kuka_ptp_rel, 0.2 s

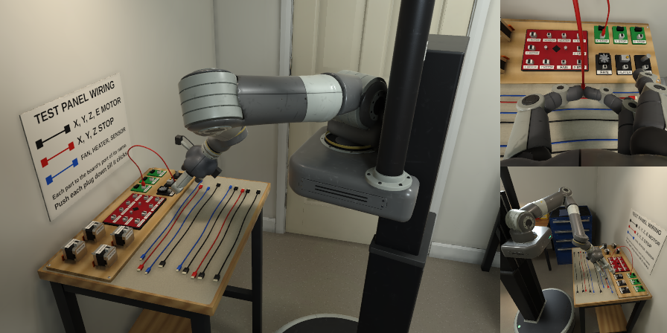R joints -69 77 -63 138 -12 -73 -172, 562 62 80, 63 10 -77, 18 -98 2, 0, tips 0 -13 158, 30 95 177, 0 10 160, -30 94 176. Torso joints 848. Base. Camera -155 898 694, 43 -78 -45, -88 -48 -1

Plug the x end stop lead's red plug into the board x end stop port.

PTP_REL {A1 -1.63, A2 7.29, A3 -1.33, A4 -3.40, A5 5.43, A6 -2.69, A7 3.32}
SET_torso({t1 2.0})
